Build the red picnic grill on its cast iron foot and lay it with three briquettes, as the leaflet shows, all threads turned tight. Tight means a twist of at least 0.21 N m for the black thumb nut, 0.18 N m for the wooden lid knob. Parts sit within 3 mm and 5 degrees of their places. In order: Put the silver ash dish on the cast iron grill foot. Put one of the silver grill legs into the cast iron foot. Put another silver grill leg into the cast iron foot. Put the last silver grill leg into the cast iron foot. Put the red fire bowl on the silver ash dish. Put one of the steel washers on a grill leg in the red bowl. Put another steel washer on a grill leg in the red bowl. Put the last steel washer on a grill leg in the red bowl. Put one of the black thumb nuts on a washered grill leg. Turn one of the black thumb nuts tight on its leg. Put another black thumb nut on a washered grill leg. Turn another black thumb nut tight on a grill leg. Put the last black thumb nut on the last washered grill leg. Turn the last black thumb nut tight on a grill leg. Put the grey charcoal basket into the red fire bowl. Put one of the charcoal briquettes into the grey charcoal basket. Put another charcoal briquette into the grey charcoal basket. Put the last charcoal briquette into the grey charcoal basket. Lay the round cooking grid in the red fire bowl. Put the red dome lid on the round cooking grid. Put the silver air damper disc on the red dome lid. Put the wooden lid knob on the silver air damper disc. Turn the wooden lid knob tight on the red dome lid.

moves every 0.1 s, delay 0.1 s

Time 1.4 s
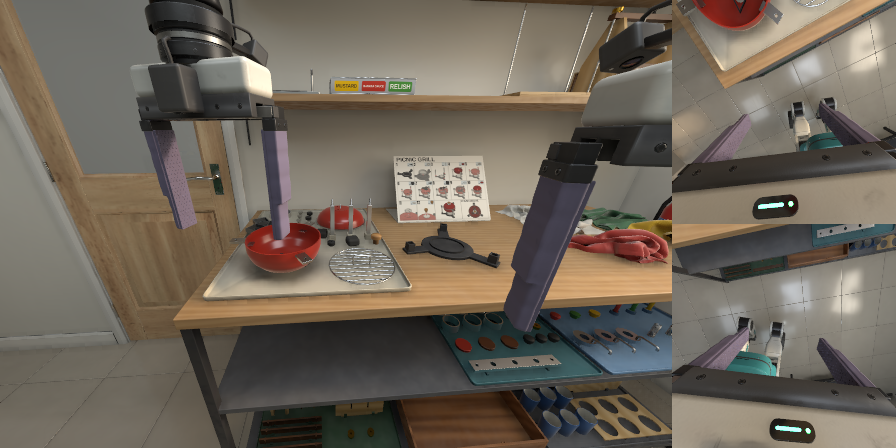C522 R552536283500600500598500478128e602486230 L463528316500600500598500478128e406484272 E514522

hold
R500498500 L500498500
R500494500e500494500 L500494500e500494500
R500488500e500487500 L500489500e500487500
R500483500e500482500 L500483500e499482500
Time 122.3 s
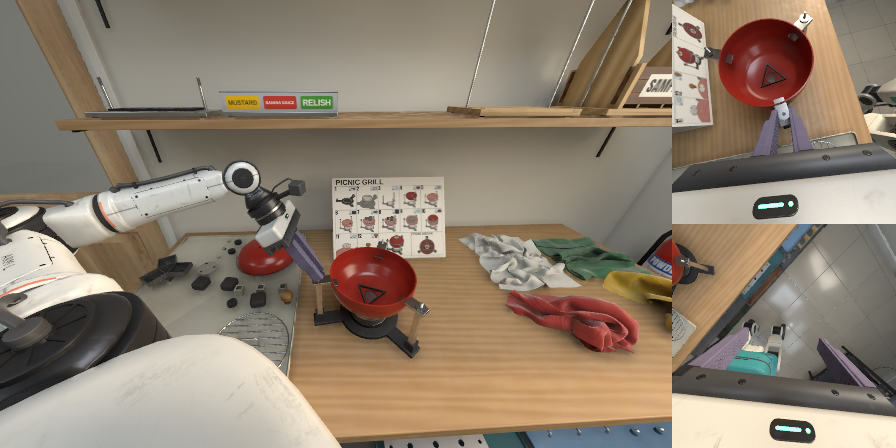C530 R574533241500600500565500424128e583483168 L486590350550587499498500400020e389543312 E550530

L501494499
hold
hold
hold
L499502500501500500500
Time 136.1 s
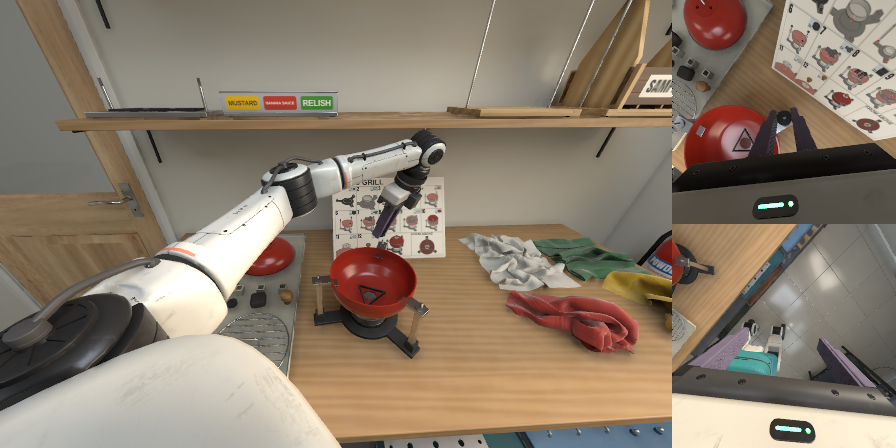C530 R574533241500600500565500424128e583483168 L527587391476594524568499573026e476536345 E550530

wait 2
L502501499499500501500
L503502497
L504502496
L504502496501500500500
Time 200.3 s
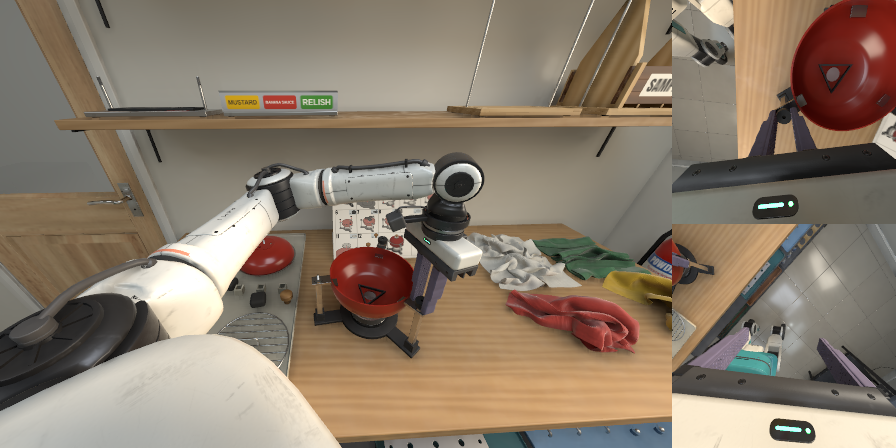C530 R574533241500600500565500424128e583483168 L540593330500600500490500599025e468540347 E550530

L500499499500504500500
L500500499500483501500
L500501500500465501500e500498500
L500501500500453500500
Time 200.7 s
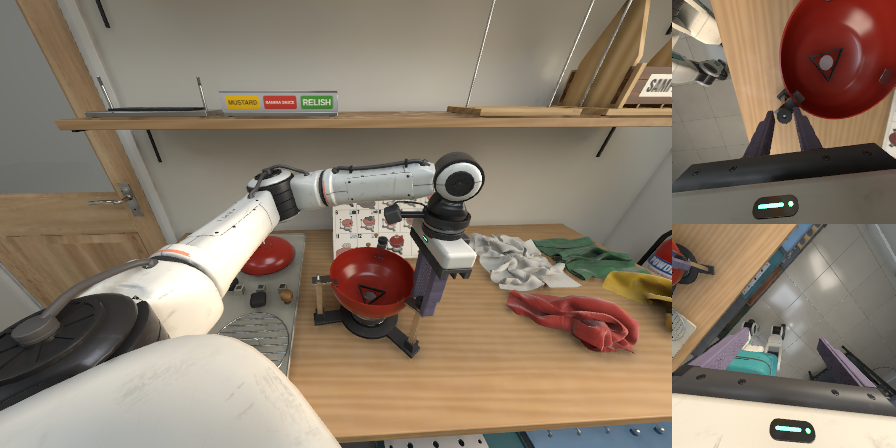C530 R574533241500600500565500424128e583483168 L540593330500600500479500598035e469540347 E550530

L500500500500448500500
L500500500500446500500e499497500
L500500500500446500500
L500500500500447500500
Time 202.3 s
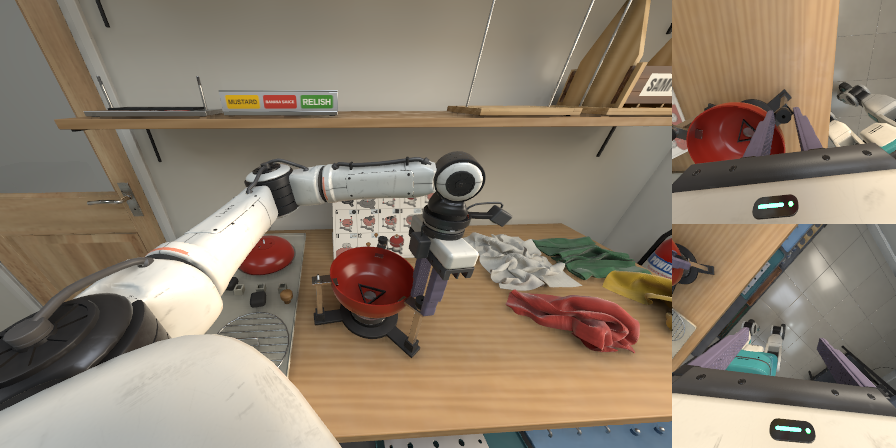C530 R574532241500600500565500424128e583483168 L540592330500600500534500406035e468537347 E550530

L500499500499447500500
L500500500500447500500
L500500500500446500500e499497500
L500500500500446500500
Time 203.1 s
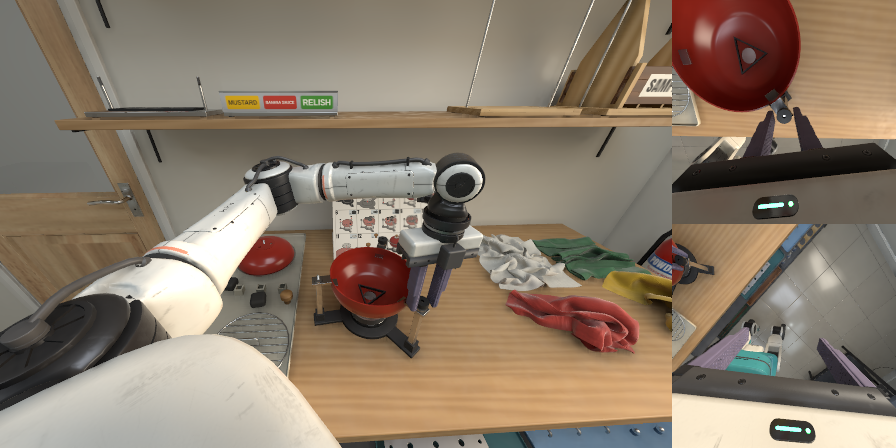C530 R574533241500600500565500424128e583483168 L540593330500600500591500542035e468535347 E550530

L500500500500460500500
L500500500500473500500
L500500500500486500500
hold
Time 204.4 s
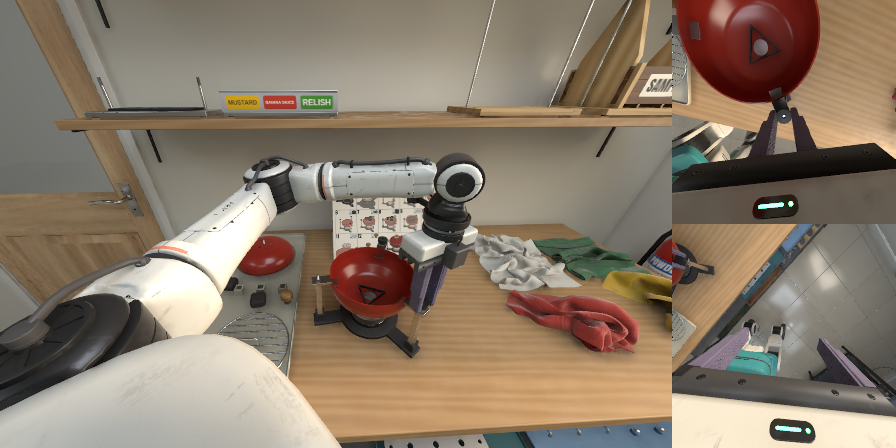C530 R574533241500600500565500424128e583483168 L540593330500600500597500526025e468536347 E550530

L500500500500554500500
L500500500500554500500
L500500500500554500500e500500500
L500500500500554500500
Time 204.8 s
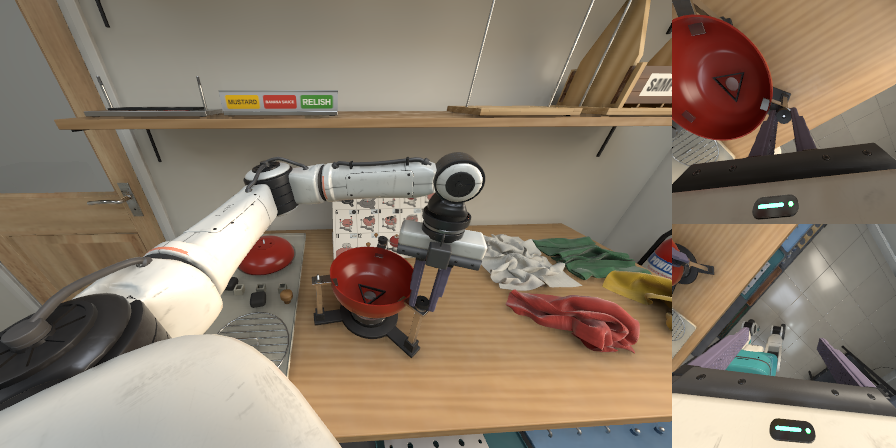C530 R574532241500600500565500424128e583483168 L540592330500600500584500446025e468536347 E550530

L500500500500553500500
L500499500500553501500
L500499500500554501500e500499500
L500499499500554500500
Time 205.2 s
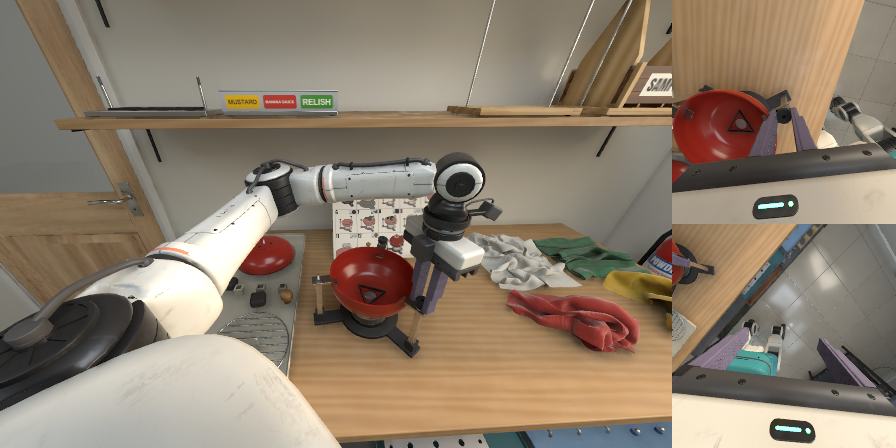C530 R574532241500600500565500424128e583483168 L540592330500600500518500402025e468537347 E550530

L499499499500553500500
L499499500500554501500
L500499500500554501500
L500499500500553501500e500499500
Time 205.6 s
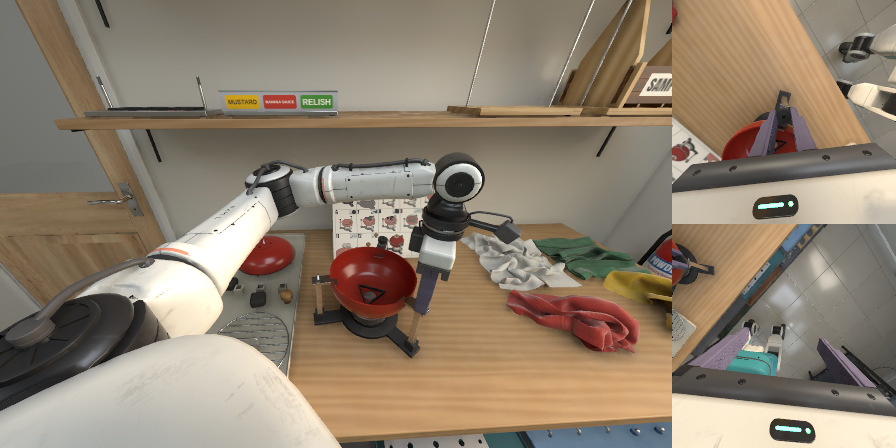C530 R574533241500600500565500424128e583483168 L540593330500600500439500420025e468538347 E550530

L500499499500554500500
L499499499500554500500
L499499499500553500500
L500499500500553501500e500499500
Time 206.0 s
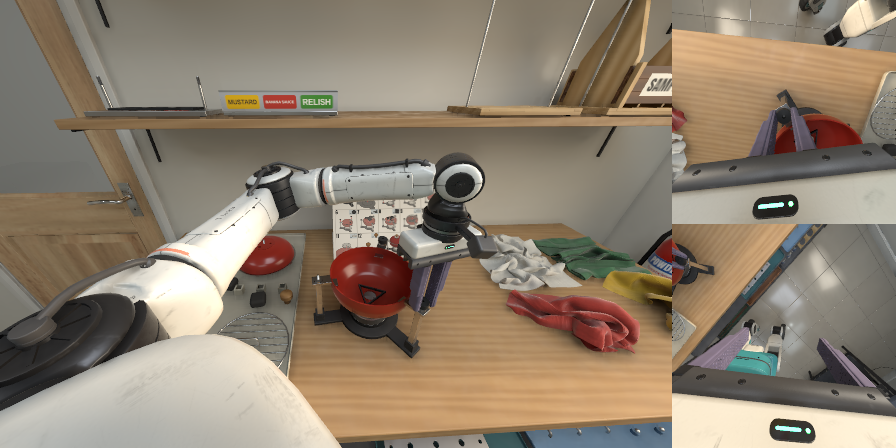C530 R574533241500600500565500424128e583483168 L540593330501600500400501490025e468539347 E550530

L500499500500554501500
L499499500500554501500
L499499500500554501500
L499499500500554501500e500500500
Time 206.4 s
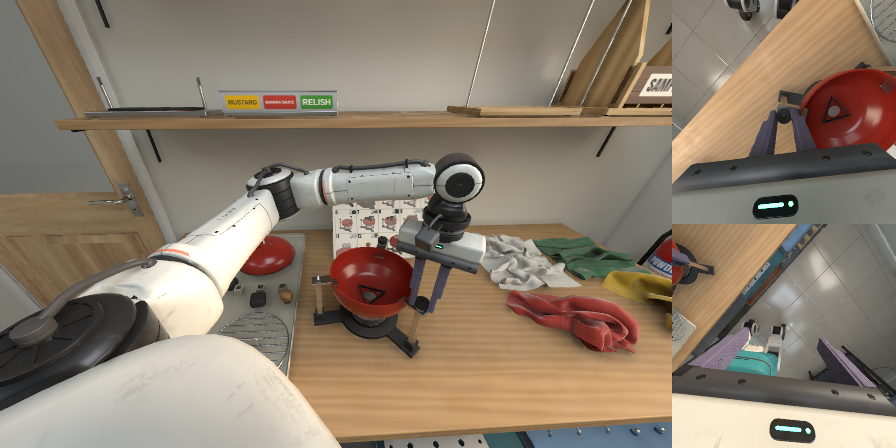C530 R574533241500600500565500424128e583483168 L540593330500600500426500567025e468540347 E550530

L499499500500553500500
L499499500500551500510
L500499500500541501500
L500499500500526501500e501498500
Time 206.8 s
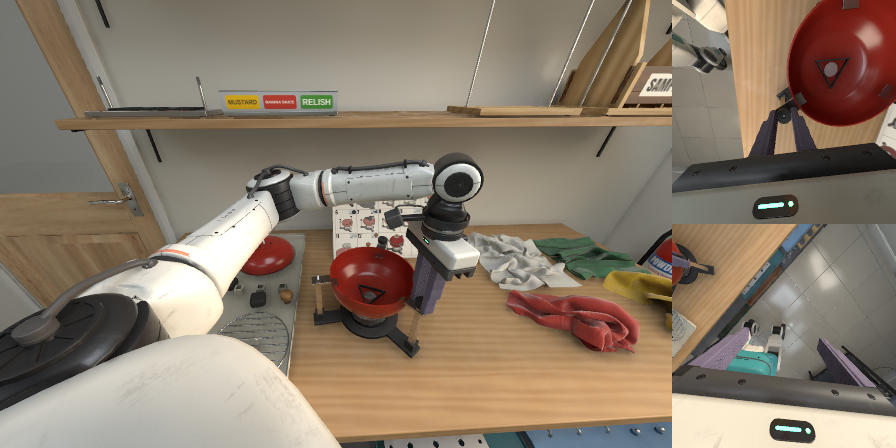C530 R574533241500600500565500424128e583483168 L540592330500600500490500600035e468540347 E550530

L500500499500504500500
L500502500500483500500
L500502500500465500500
Re500501500 L500500500500452500500e500497500
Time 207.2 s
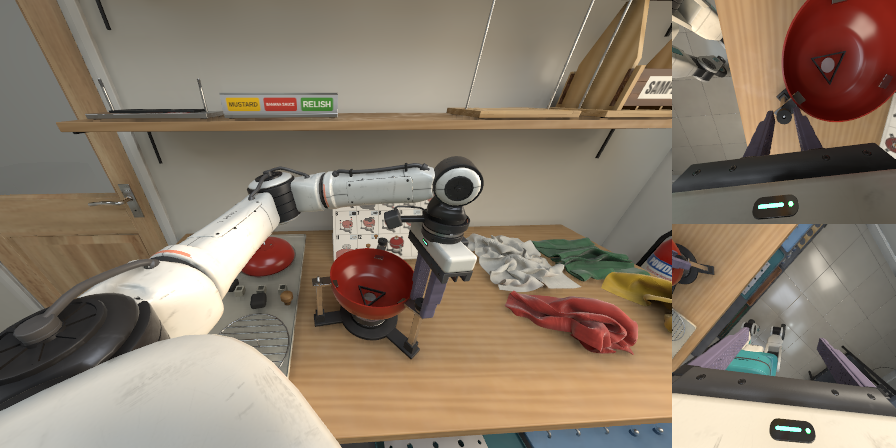C530 R574534241500600500565500424128e584484168 L540594330500600500471500596035e468541347 E550530

L500499500500447500500
L500499500500446500500
L500500500500446500500
L500501500500446500500e499498500
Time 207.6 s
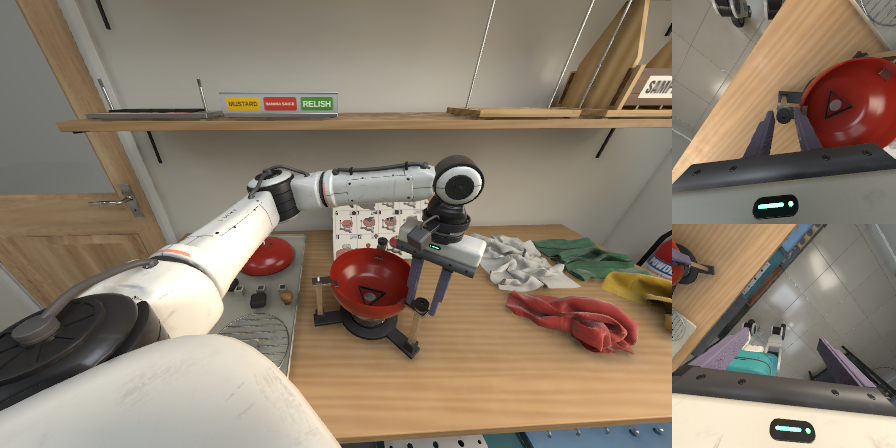C530 R574534241500600500565500424128e584484168 L540593330500600500410500543035e468540347 E550530

L500501500500446500500
L500499500500446500500
L500499500500446500500e499497500
L500500500500446500500
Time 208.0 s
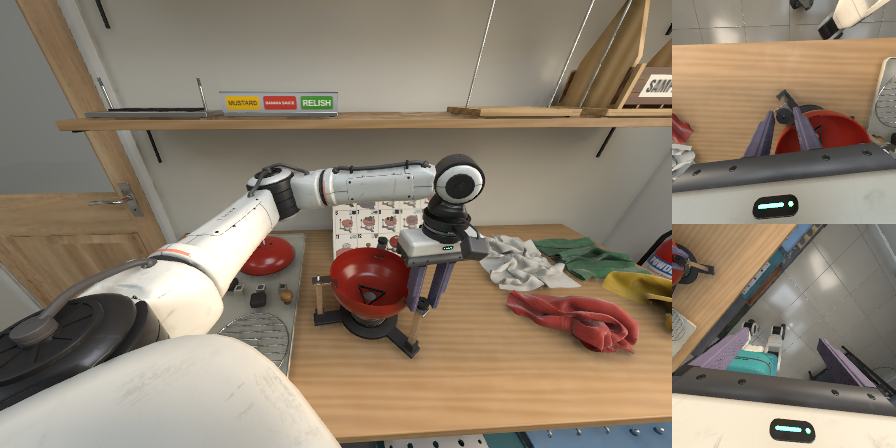C530 R574533241500600500565500424128e584483168 L540593330500600500407500462035e468538347 E550530

L500500500499446500500
L500500500499446500500
L499500500500446500500e499497500
L500500500500446500500
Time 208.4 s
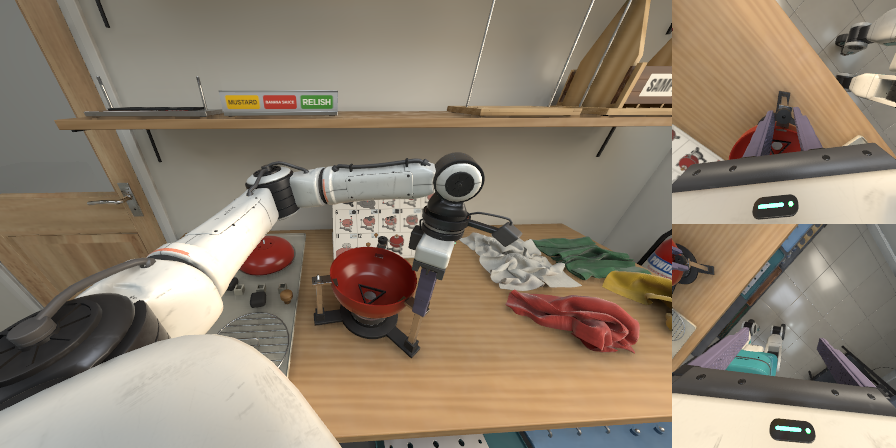C530 R574533241500600500565500424128e583483168 L540593330500600500466500406035e468538347 E550530

L500500500500446500500
L500500500500447500500e499496500
L500500499500447500500
L500500500499446500500
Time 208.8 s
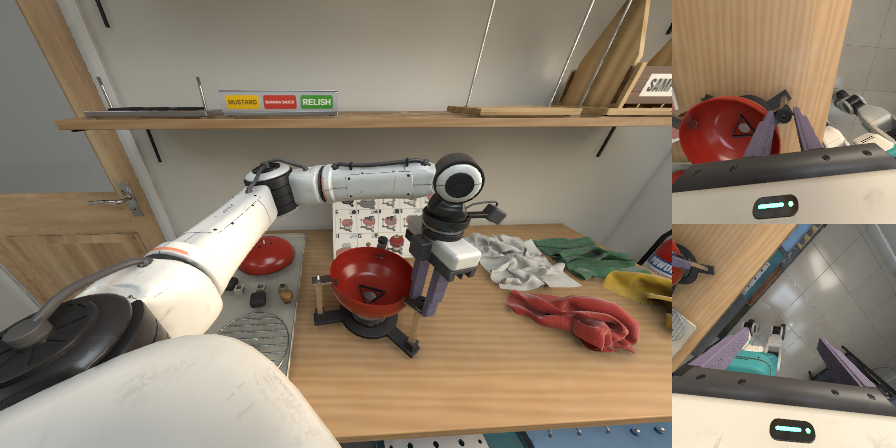C530 R574533241500600500565500424128e583483168 L540593330500600500546500411035e468537347 E550530

L500500500499446500500
L500500500500446500500
L500500500500446500500e499497500
L500500500500446500500
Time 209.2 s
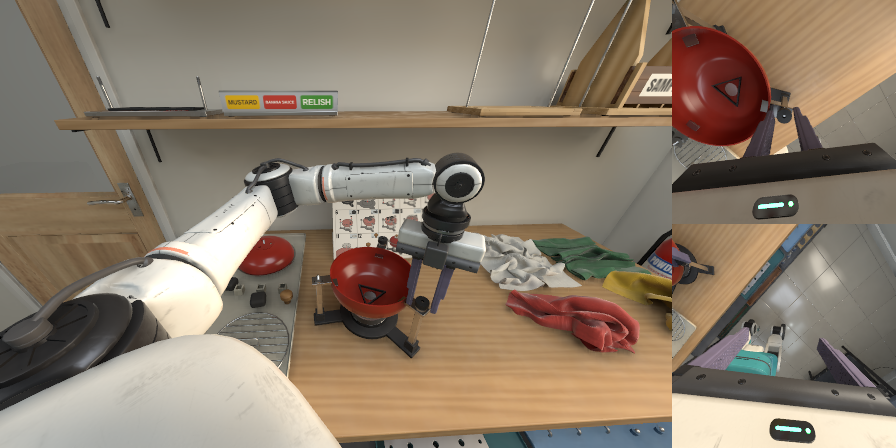C530 R574533241500600500565500424128e583483168 L540593330500600500597500474035e468536347 E550530

L500500500500446500500
L500500500500446500500e499497500
L500500500500446500500
L500500500500448500483
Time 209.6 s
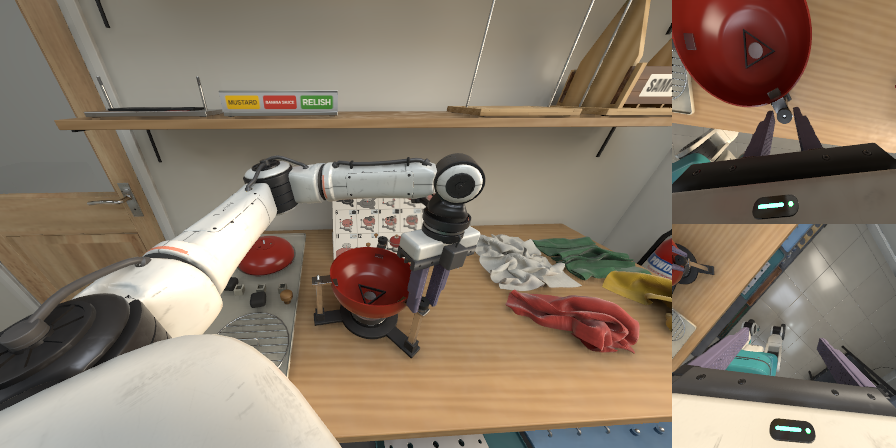C530 R574533241500600500565500424128e583483168 L540593330500600500584500554035e468535347 E550530

L500500500500460500500
L500500500500473500500e498496500
L500500500500486500500
hold
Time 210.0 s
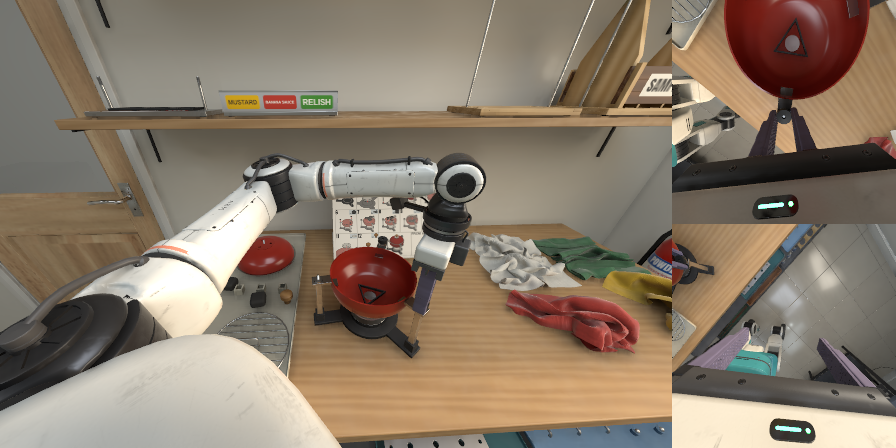C530 R574533241500600500565500424128e583483168 L540593330500600500552500585025e468534347 E550530

hold
hold
L500500500500500500490
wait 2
L500500500500508500500
L500500500500518500500
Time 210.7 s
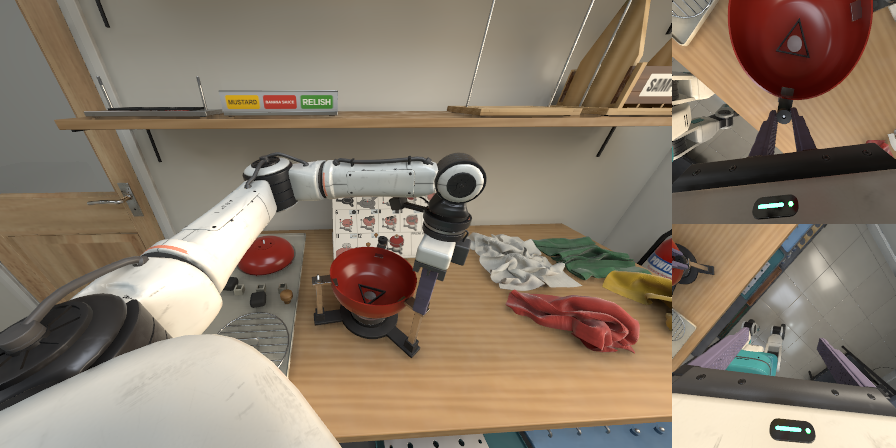C530 R574532241500600500565500424128e583483168 L540593330500600500556500583025e468534346 E550530

L500500500500533500500
L500500500500547500500
L500500500499553500500
L500500500499554500500e500500500
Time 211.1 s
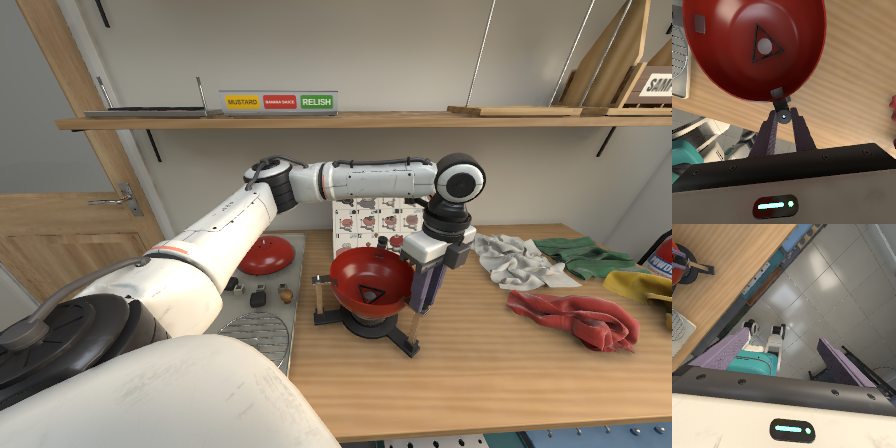C530 R574532241500600500565500424128e583483168 L540593330500600500595500532025e468536347 E550530

L500500499500554500500
L500500499500554500500
L500500499499554500500
L500500499499554501500e500500500
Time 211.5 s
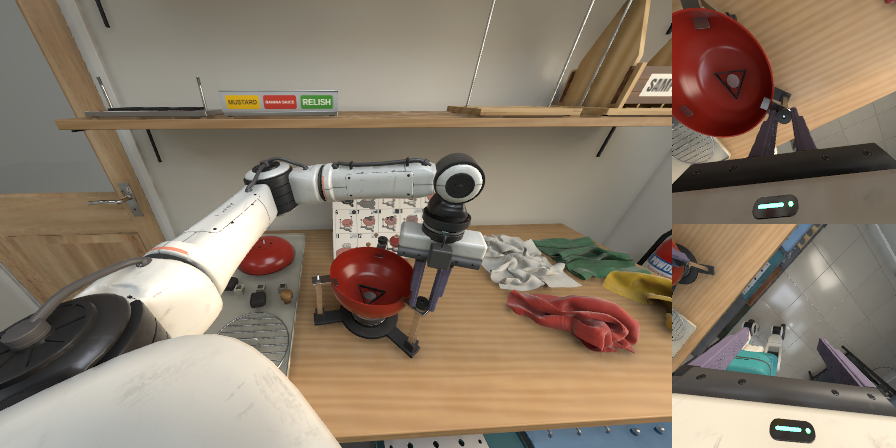C530 R574533241500600500565500424128e583483168 L540593330500600500588500452025e468537347 E550530

L500500500500554501500
L500500500500554500500
L499500500500554500500
L499500500500554500500e500500500
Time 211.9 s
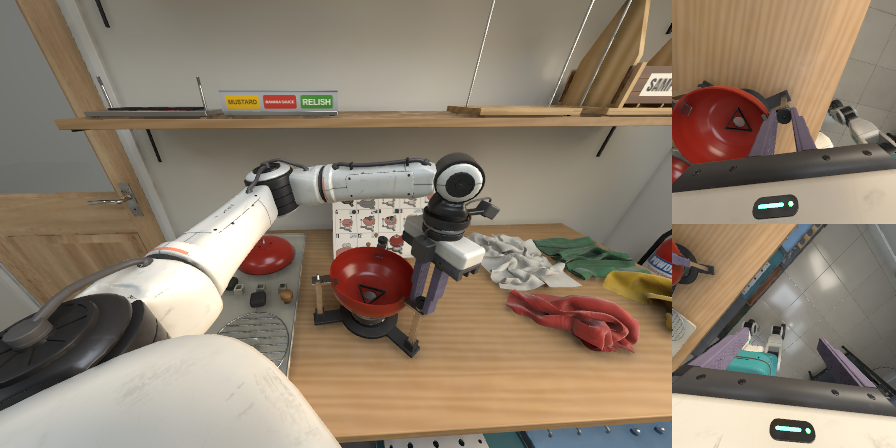C530 R574532241500600500565500424128e583483168 L540593330501600500523500403025e468537347 E550530

L499500500500554501500
L500500500500552501500
L500500500500543501500
L499500500500532500500
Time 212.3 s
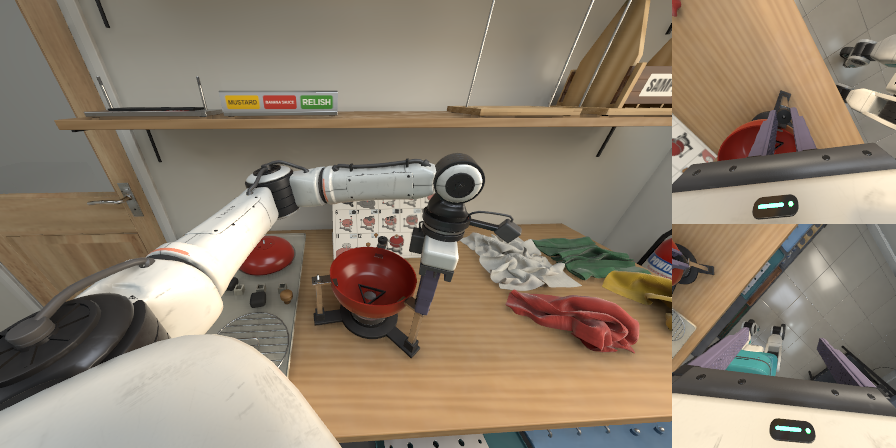C530 R574533241500600500565500424128e583483168 L540593330500600500450500413025e468538347 E550530

L499500500500528500500
L499500500500527501500e499496500
L499500500500527501500
L499500500500527500500
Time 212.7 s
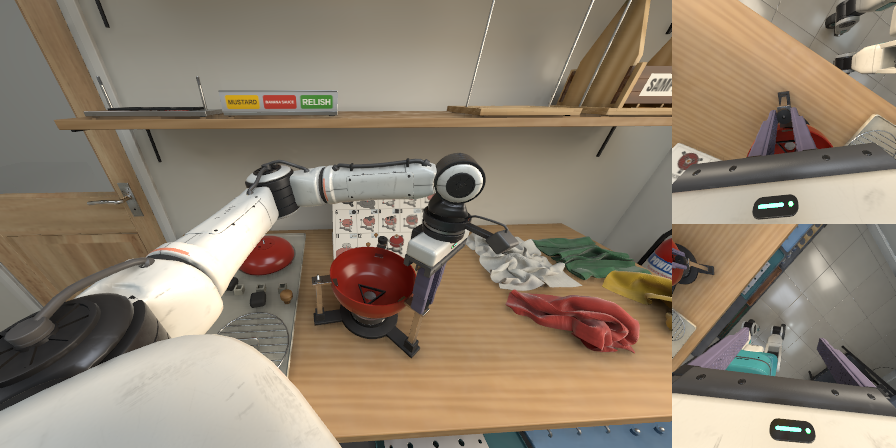C530 R574532241500600500565500424128e583483168 L540593330500600500416500446025e468537347 E550530

L499500500500527500500
L499500500500527500500
L499500500500527500500
L499500500500526500500
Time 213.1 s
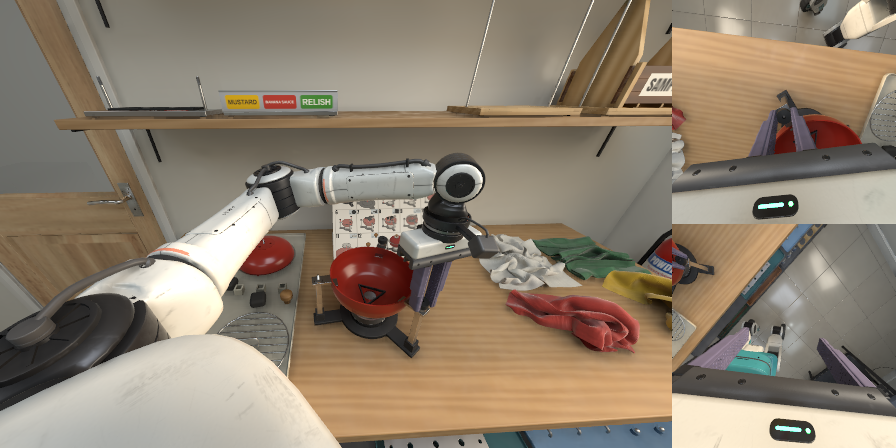C530 R574532241500600500565500424128e583483168 L540593330500600500402500479025e468538347 E550530

L499500500500520500500
L499500500500514501500
L500500500500498500500
hold
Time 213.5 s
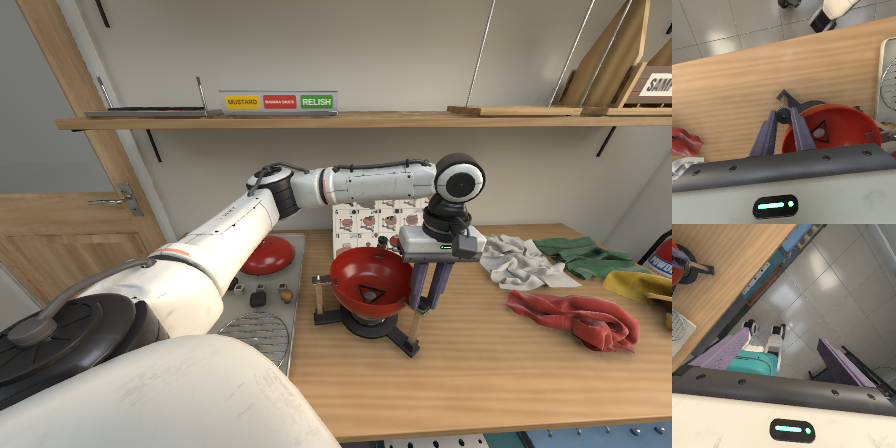C530 R574532241500600500565500424128e583483168 L540593330500600500400500495026e468539347 E550530

hold
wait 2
L500500500500504500500
L500500500500509500500
L500500500500512500500
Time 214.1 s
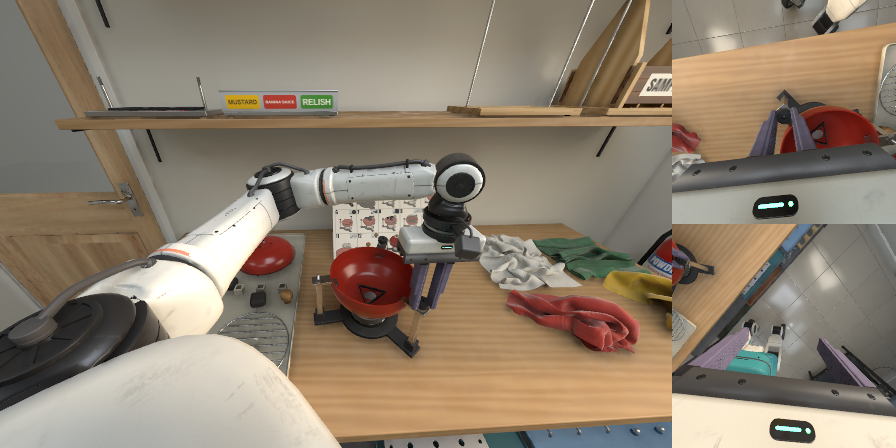C530 R574532241500600500565500424128e583483168 L541593330500600500400500496025e468539347 E550530

L500500500500512500500
L500500500500508500500
hold
hold
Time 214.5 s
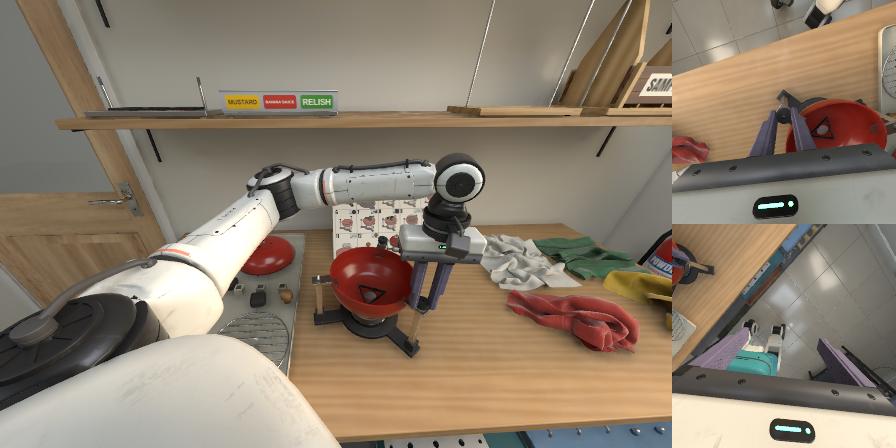C530 R574532241500600500565500424128e583483168 L541593330500600500400500508025e468539347 E550530

L500500499500502500510
hold
hold
hold
L500498500500500500500
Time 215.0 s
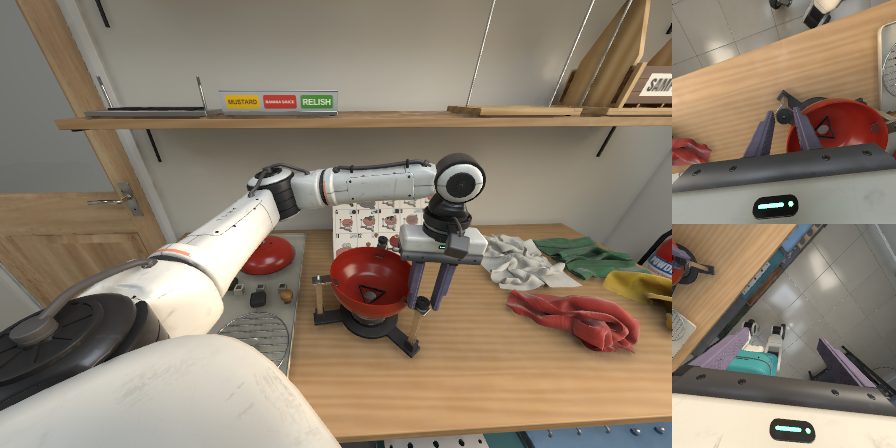C530 R574532241500600500565500424128e583483168 L541593330500600500400500510035e468539347 E550530

L500489501500498500500
L498479502499494500504
L491474506497483500500
L482474513496473500500
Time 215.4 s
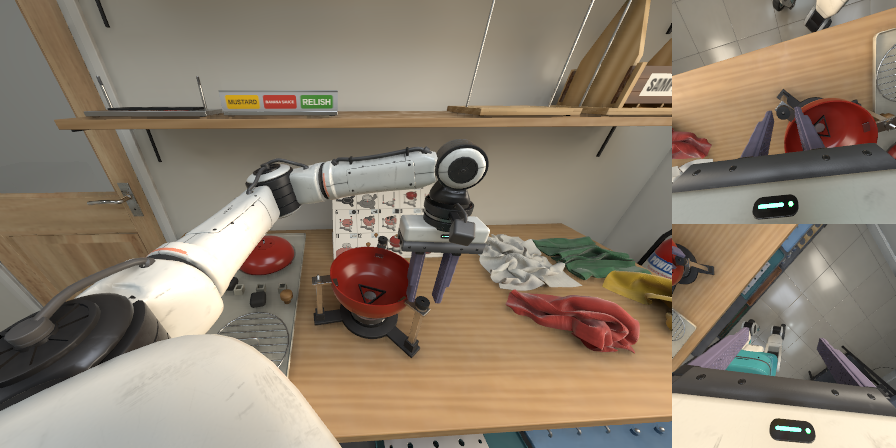C530 R574532241500600500565500424128e583483169 L539585331501600498400500496039e467536347 E550530

L471486521496470499500e464496504
L463501527496471499500e454500503
L459508529496472499500
L459509530496472499500
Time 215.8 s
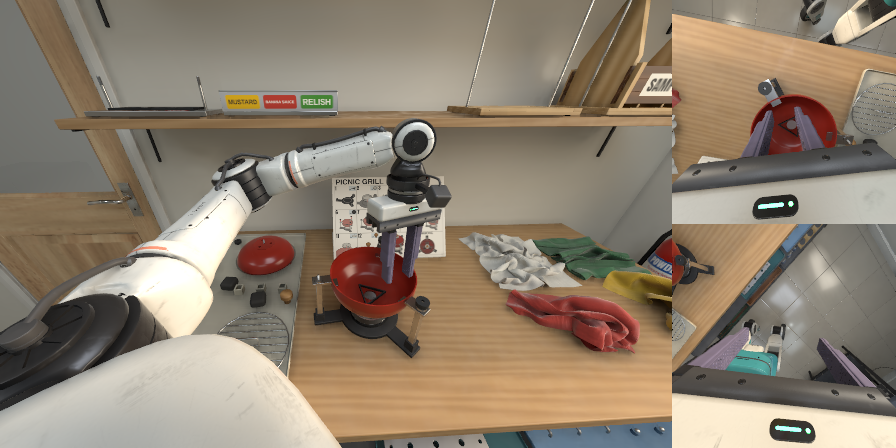C530 R574532241500600500565500424128e583483168 L523583342505600493412501453039e448536347 E550530

L460509531497472498500
L460509531497472498500
L460509531497472498500
L461509531498472497500
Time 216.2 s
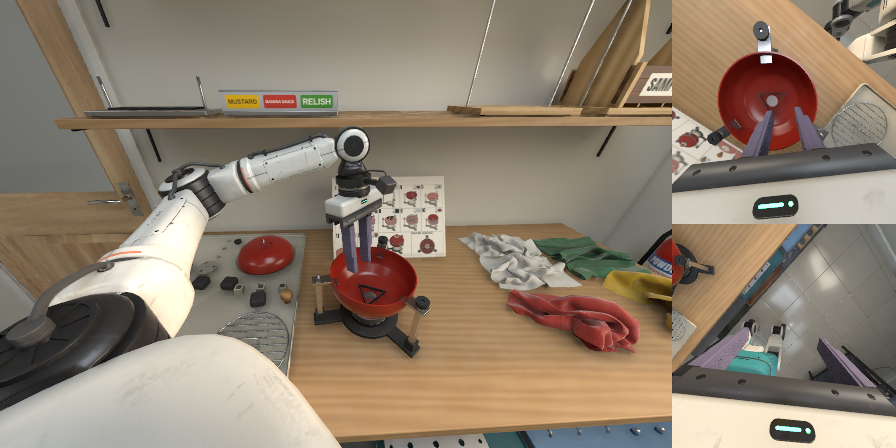C530 R574532241500600500565500424128e583483168 L505587356512599491441500419039e427540343 E550530

L461509531498472497500
L460509532499472497500
L460509532499472497500
L460508532499472497500
